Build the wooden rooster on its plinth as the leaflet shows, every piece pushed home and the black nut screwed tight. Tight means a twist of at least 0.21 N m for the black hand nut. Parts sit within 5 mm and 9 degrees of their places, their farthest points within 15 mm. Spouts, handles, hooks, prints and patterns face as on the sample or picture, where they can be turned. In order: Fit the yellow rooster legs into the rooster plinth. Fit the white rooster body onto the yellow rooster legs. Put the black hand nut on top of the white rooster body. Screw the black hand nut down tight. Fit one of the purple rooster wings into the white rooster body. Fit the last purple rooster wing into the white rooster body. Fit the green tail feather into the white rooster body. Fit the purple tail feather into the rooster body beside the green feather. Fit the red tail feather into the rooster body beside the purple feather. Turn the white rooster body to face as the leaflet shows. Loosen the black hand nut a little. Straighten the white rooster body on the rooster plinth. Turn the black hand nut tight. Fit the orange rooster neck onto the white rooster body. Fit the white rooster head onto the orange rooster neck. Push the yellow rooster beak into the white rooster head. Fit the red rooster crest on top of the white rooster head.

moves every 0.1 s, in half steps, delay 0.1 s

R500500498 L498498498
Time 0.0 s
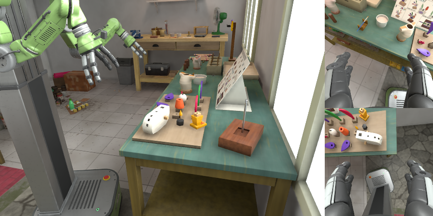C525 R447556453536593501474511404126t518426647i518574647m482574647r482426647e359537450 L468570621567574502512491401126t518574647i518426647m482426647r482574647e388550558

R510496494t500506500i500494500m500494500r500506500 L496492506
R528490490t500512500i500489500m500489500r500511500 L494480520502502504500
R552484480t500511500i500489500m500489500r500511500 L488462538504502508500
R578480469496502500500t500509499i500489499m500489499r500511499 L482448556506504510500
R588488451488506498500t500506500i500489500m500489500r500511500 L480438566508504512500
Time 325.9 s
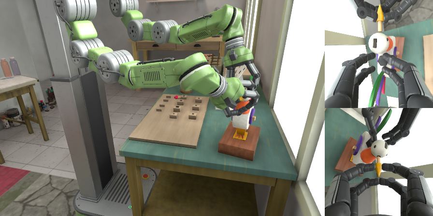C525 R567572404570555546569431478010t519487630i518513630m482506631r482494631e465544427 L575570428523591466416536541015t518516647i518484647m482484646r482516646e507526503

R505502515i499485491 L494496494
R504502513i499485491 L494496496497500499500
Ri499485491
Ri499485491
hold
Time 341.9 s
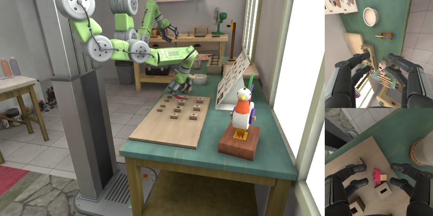C525 R522617550477594526574500567048t518468630i518532631m482532631r482468631e474543491 L521551656556582512420549534040t518528646i518472646m482472646r482528647e466546590

R497514499
hold
hold
hold
R498500501t500505500i500495500m500494500r500506500
R497502503t500511500i500489500m500489500r500511500
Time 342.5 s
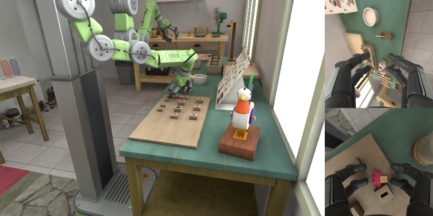C525 R522620550476594526575500566048t518468630i518532631m482532631r482468631e474544491 L521551656556582512420549534040t518528646i518472646m482472646r482528647e466546590

Rt500501500i500498499m500497499r500503499
Rt500503499i500494498m500494498r500506498
Rt500502500i500497500m500501500r500501500
Rr500500501
Rt500503501i500497501
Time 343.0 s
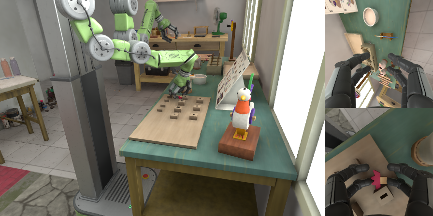C525 R522621550477594526575500566033t518475630i518524630m482525630r482476630e475544491 L521551656556582512420549534040t518528646i518472646m482472646r482528647e466546590

Rt500499500i500499500m500499500r500501500
Rt500500499i500497498m500496499r500504498
Rt500501498i500496498m500494498r500506498
Rt500503499i500495498m500494498r500506498
hold
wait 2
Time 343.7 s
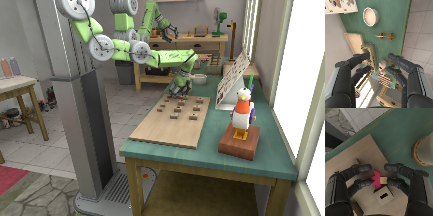C525 R522620550477594526575500566022t518479629i518517628m482525630r482476630e475544491 L521551656556582512420549534040t518528646i518472646m482472646r482528647e466546590

R497498499
R497496499
R493496498500494500500
R489496499500488500500
R485498499500476500500
R484498497500466500500
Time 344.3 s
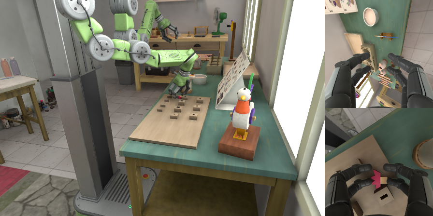C525 R521620550475594525571500571022t518479629i518517628m482525630r482476630e475544492 L521551656556582512420549534040t518528646i518472646m482472646r482528647e466546590

R484498497500462500500
R488498496500460500500
R489498493500460500500
R489498493500460500500
R492498494500460500500
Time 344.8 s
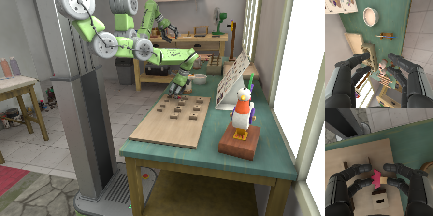C525 R518620549468594515542500591022t518479629i518517628m482525630r482476630e477542495 L521551656556582512420549534040t518528646i518472646m482472646r482528647e466546590

R494498494500460500500
R494498494500460500500
R493498492500460500500
R496498493500464500500
R498498494500468500500
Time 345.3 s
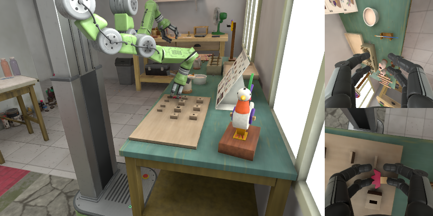C525 R517620547464593502507500600022t518479629i518517628m482525630r482476630e480539500 L521551656556582512420549534040t518528646i518472646m482472646r482528647e466546590

R498500494500478500500
R497502497500488500500
Rm500494498
hold
hold
